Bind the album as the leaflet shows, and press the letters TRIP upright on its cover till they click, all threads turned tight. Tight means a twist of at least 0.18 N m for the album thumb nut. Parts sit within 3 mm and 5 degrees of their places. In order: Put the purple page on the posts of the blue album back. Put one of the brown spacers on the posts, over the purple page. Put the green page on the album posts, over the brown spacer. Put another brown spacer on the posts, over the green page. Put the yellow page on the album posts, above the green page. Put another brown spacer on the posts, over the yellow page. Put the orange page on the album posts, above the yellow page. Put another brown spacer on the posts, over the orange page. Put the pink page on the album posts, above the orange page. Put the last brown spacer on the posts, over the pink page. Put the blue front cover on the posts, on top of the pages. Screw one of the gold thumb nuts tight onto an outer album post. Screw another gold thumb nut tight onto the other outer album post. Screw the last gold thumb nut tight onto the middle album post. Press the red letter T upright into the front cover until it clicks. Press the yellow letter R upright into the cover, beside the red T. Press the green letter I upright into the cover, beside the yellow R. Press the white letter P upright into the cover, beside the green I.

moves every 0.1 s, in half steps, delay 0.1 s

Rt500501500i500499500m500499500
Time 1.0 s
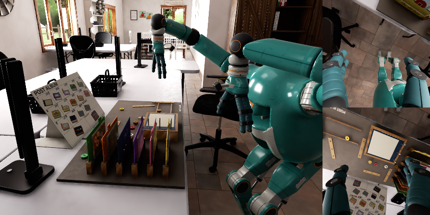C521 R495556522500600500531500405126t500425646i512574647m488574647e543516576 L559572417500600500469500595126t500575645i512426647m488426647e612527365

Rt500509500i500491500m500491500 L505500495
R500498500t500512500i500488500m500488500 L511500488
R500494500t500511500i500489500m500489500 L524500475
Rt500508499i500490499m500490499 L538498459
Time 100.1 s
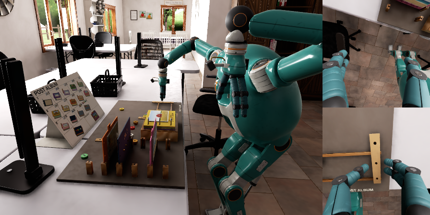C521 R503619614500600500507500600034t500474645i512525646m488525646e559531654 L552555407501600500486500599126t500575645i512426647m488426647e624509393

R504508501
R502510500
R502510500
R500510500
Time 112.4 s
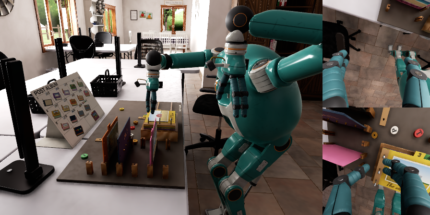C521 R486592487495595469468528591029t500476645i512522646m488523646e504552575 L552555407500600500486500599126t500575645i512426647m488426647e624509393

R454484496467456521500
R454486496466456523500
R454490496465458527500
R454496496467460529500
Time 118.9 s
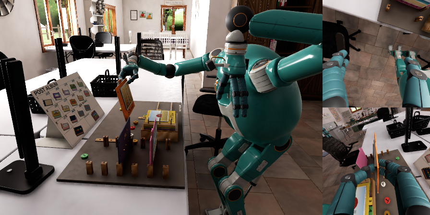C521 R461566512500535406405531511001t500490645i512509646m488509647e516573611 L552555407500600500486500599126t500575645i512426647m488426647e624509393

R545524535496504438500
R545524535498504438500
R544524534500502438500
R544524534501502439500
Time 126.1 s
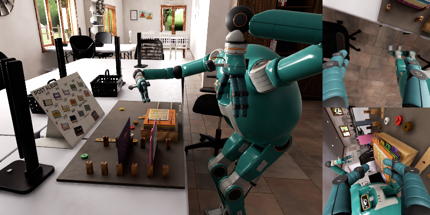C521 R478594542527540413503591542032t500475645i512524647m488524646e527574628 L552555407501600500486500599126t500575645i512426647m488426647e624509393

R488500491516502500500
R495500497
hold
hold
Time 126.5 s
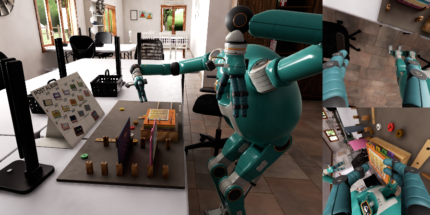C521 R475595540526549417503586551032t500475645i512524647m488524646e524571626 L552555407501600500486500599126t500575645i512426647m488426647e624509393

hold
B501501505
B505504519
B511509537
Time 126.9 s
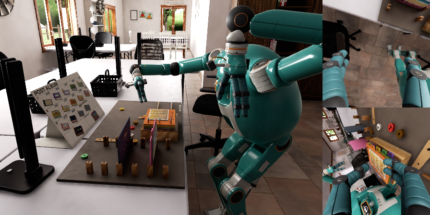C521 R475594537528549417502586551032t500475645i512524647m488524646e521571623 L554555406500600500484500599126t500575645i512426647m488426647e626509393

B515512551
B516514556
B514512550
B510509536
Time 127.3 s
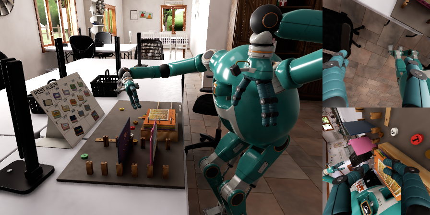C521 R469595508541549423494586551032t500475645i512524647m488524646e502571601 L567556390500600500469500595126t500575645i512426647m488426647e641509390

B505504517
hold
hold
hold
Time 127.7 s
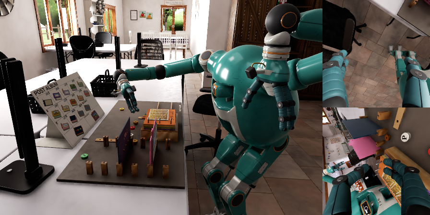C521 R468595503543549424493586551032t500475645i512524647m488524646e499571597 L570555388500600500466500594126t500575645i512426647m488426647e644509389

hold
hold
hold
hold
R495502495506502501500
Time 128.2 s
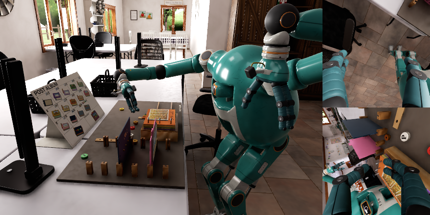C521 R468595503543549424493586551032t500475645i512524647m488524646e499571597 L570555388500600500466500594126t500575645i512426647m488426647e644509389

R490506490514502503500
R482512480525504506500
R474518472535508508500
R467522464544512512500
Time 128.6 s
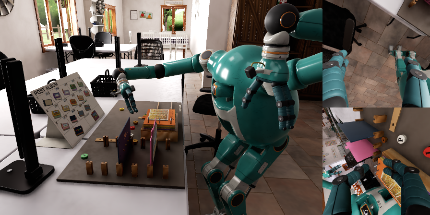C521 R465597500539560430492578562032t500475645i512524647m488524646e495567591 L570555388501600500466500594126t500575645i512426647m488426647e644509389

R462526459552514514500
R459526456556516517500
R459528456555518519500
R461528456553518518500
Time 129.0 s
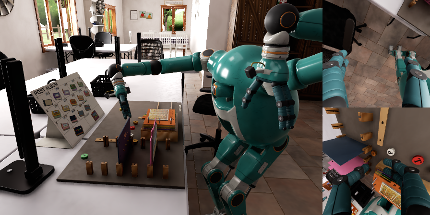C521 R456603492525585454494548587032t500475645i512524647m488524646e488557573 L570555388501600500466500594126t500575645i512426647m488426647e644509389

R461530456551518520500
R462532459547518521500
R468532462543516520500
R476530472533512518500
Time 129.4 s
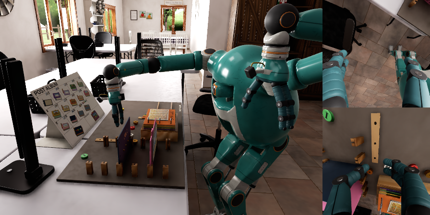C521 R448610484508599486502514599032t500475645i512524647m488524646e488552548 L570555388501600500466500594126t500575645i512426647m488426647e644509389

R484526480522508513500
R490522490511506507500
R497516497505502503500
hold
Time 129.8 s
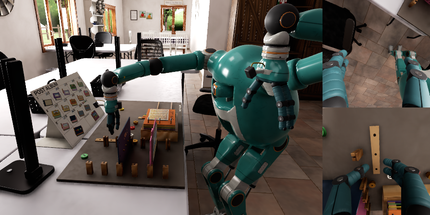C521 R444615481501600500508500600032t500475645i512524647m488524646e491552538 L570555388501600500466500594126t500575645i512426647m488426647e644509389

hold
hold
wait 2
R500504498
R500506498498500500500
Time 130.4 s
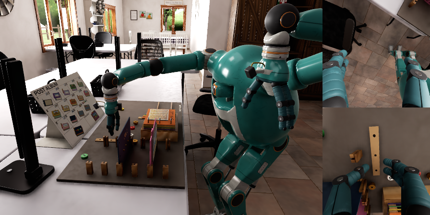C521 R444615481500600501507499600032t500475645i512524647m488524646e491552538 L570555388500600500466500594126t500575645i512426647m488426647e644509389

R500514500
R500520500
R502526500
R500526500
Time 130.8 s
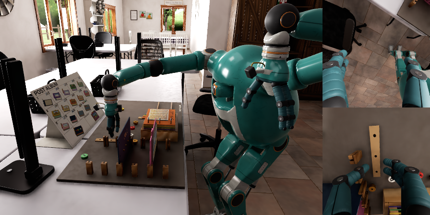C521 R444619480500600500507500600032t500475645i512524647m488524646e491554538 L570555388500600500466500594126t500575645i512426647m488426647e644509389

R500520500
R500512500
R500506500
hold
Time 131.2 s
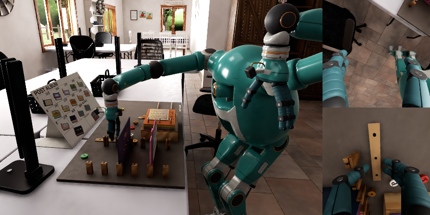C521 R444622480500600500507500600032t500475645i512524647m488524646e492556537 L570555388500600500466500594126t500575645i512426647m488426647e644509389

hold
hold
R500502500
R500504500
R500506500
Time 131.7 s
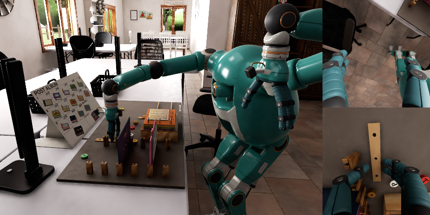C521 R444623480500600500507500600032t500475645i512524647m488524646e492556537 L570555388500600500466500594126t500575645i512426647m488426647e644509389

R500508502
R500510502
R500510500
R500510500
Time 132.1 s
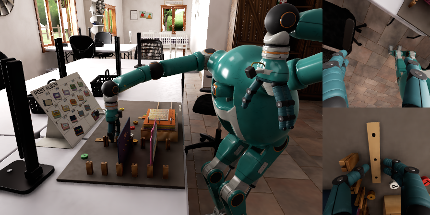C521 R444625481500600500507500600032t500475645i512524647m488524646e492557537 L570555388500600500466500594126t500575645i512426647m488426647e644509389

R500510500
R500510500
R500500500
hold
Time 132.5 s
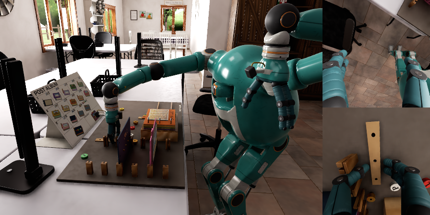C521 R444626481500600500507500600031t500475645i512524646m488524646e492558537 L570555388500600500466500594126t500575645i512426647m488426647e644509389

hold
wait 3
Rt500503500i500497500m500497500
Rt500504500i500495500m500496500
R500502500t500504500m500496500
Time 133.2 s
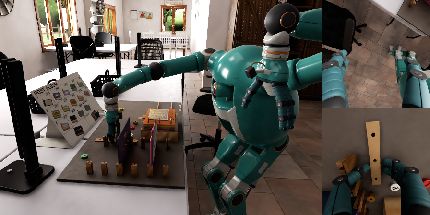C521 R444626481500600500507500600028t500477645i512523647m488522646e492558537 L570555388500600500466500594126t500575645i512426647m488426647e644509389

Rt500504500i500495500m500496500
Rt500504500i500494500m500496500
Rt500504500m500496500
Rt500504500i500494499m500496500
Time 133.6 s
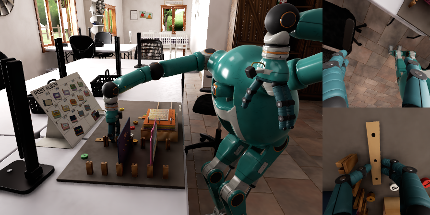C521 R444626481500600500507500600020t500482645i512520647m488518646e492558537 L570555388500600500466500594126t500575645i512426647m488426647e644509389

Rt500504500i500493499m500496500
Rt500499500i500493499m500501500
Rt500502499i500497499m500498499
Rt500505498i500496498m500496498
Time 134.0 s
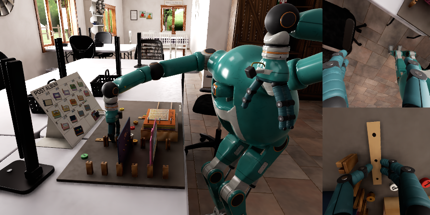C521 R444626481500600500507500600017t500482645i512516647m488517646e492558537 L570555388500600500466500594126t500575645i512426647m488426647e644509389

R500504498t500506498
R500504498m500496499
Ri500496499
R500502498
R500500498
hold
R500500500
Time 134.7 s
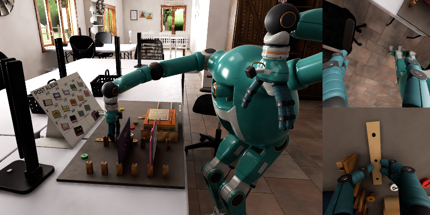C521 R444625481500600500507500600011t500487644i512515646m488515646e492558537 L570555388500600500466500594126t500575645i512426647m488426647e644509389

R500498500i500496499
Rt500501500
R500498500m500498500
R500496500t500502499i500497499
R500494500t500503499i500497499m500497499
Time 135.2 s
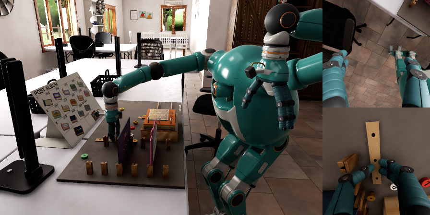C521 R444625481500600500507500600008t500488644i512512646m488513645e492557537 L570555388500600500466500594126t500575645i512426647m488426647e644509389

R500494500t500504499i500497499
R500490500t500505498i500496498m500496498
R498480500
R498466500t500507497i500495498m500495498
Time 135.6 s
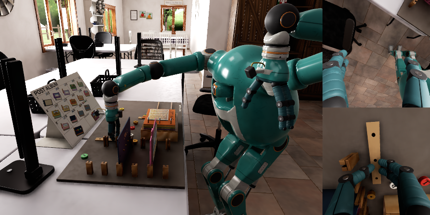C521 R444623480500600500507500600007t500488644i512512645m488512645e492556538 L570555388500600500466500594126t500575645i512426647m488426647e644509389

R500448502i500494498
R502434502t500508496m500494498
R504424501t500509496i500493498m500493498
R508418500t500510495i500492497m500493497
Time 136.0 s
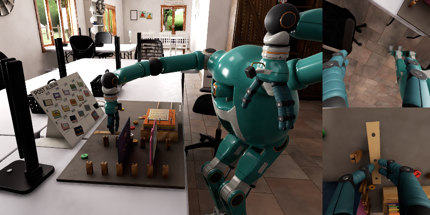C521 R444611481500600500507500600007t500488644i512512646m488512645e490549540 L570555388500600500466500594126t500575645i512426647m488426647e644509389

R524424503t500511495m500492497
R545440508
R571462512
R590478512
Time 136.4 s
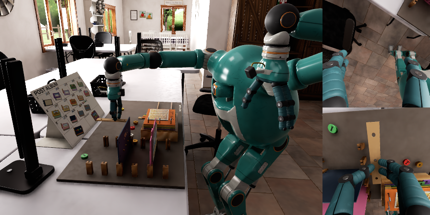C521 R452596482500600499507501600007t500488644i512512646m488512646e488543548 L570555388500600500466500594126t500575645i512426647m488426647e644509389

R601490515
R608494514
R607496516
R607496516
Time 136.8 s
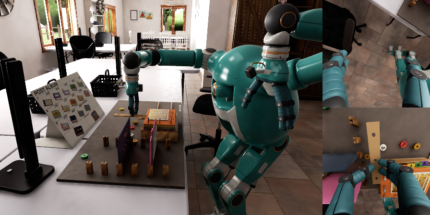C521 R473594485499600499507501600007t500488644i512512646m488512646e487542559 L570555388500600500466500594126t500575645i512426647m488426647e644509389

R606496514
R600498512
R579504512
R559508509
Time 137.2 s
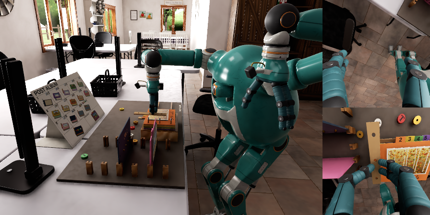C521 R495593488499600499507501600007t500488644i512512646m488512646e487542562 L570555388500600500466500594126t500575645i512426647m488426647e644509389

R536510504
R516508500
R504506499
hold
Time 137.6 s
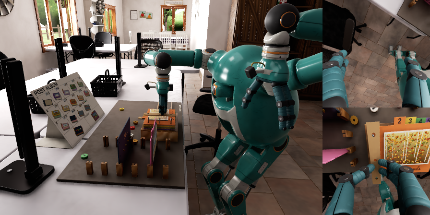C521 R502595489500600499507501600007t500488644i512512646m488512646e487543561 L570555388500600500466500594126t500575645i512426647m488426647e644509389

hold
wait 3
R498502500
R498506498502502500500
R501508496
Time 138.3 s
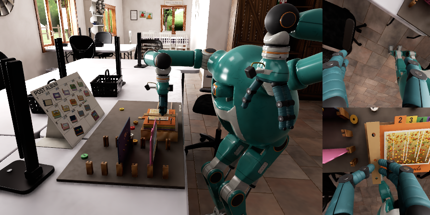C521 R501596489500600500507500600007t500488644i512512646m488512646e487544561 L570555388500600500466500594126t500575645i512426647m488426647e644509389

R501508496
R498510498
R500512500
R500512500
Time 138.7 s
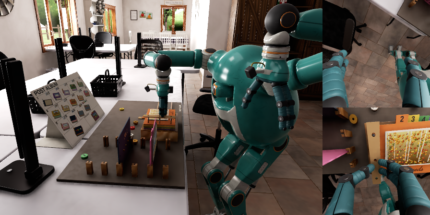C521 R501598488500600500508500600007t500488644i512512646m488512646e487545560 L570555388500600500466500594126t500575645i512426647m488426647e644509389

R500510500
R500510500
R500510500
R500512500
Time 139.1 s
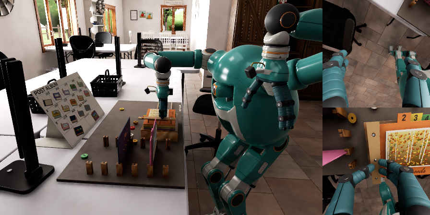C521 R501600488500600500508500600007t500488644i512512646m488512646e487546560 L570555388500600500466500594126t500575645i512426647m488426647e644509389

R500512500
R500510500
R500510500
R500510500
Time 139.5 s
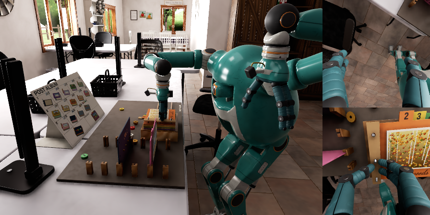C521 R501602488500600500508500600007t500488644i512512646m488512646e487548560 L570555388500600500466500594126t500575645i512426647m488426647e644509389

R500512500
R500512500
R500510500
R500506500
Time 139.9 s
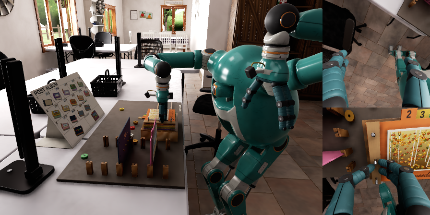C521 R501605488500600500508500600007t500488644i512512646m488512646e487549561 L570555388500600500466500594126t500575645i512426647m488426647e644509389

R500506500
hold
R500500500
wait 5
Rt500510496
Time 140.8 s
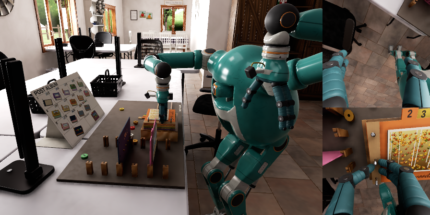C521 R501605488500600500508500600007t500488644i512512646m488512646e487549560 L570555388500600500466500594126t500575645i512426647m488426647e644509389

Rt500504498i500498499m500498499
Rt500494500i500506500m500506500
Rt500489501i500510501m500510501
Rt500488502i500511501m500511501
Ri500507501m500507501
Rt500497501
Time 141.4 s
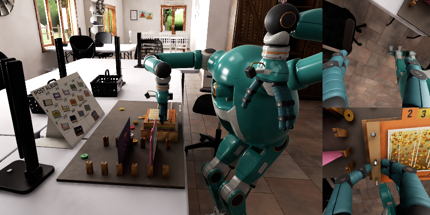C521 R501605488500600500508500600026t500478645i512521646m488521646e487549561 L570555388500600500466500594126t500575645i512426647m488426647e644509389

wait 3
R500498500
R500496500
R500492500
R500480500
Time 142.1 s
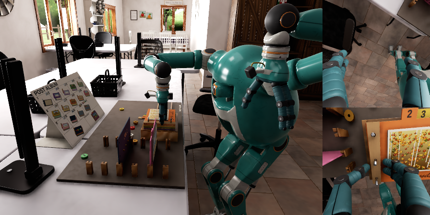C521 R501604488500600500508500600029t500476646i512523647m488523646e487548561 L570555388500600500466500594126t500575645i512426647m488426647e644509389

R500470500496496501500
R498462500491488502500
R497460497485478503500
R497466495476468505500
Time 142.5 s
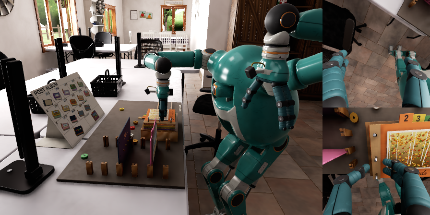C521 R501597488499600496502504600029t500476646i512523647m488523646e487545563 L570555388500600500466500594126t500575645i512426647m488426647e644509389

R495474495469460509500
R493480494464454512500
R493484494464452514500
R494484492463452518500
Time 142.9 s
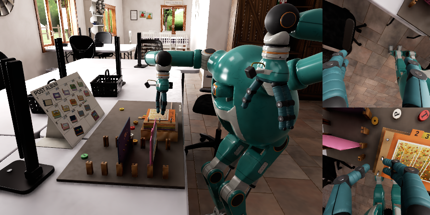C521 R500592486497596472470525592029t500476646i512523647m488523646e488547576 L570555388500600500466500594126t500575645i512426647m488426647e644509389

R494484492462452522500
R494486492464454525500
R494490492465458529500
R492496490464460531500e522518558
